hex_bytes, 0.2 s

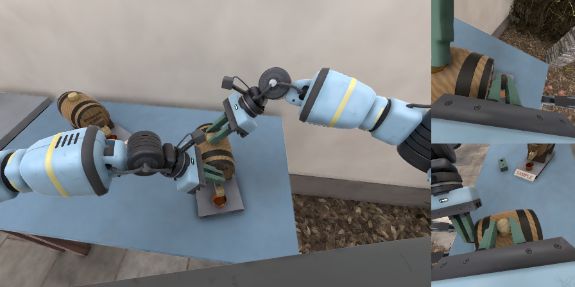R -8 400 365, -71 69 -13, -18 -1 98, 27. L 8 454 262, 72 68 13, 17 0 -99, 10. Base. Camera 593, 0 77 64, 100 0 0

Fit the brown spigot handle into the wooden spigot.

800800800800800800FFF7F380280D800800800FF2800800800
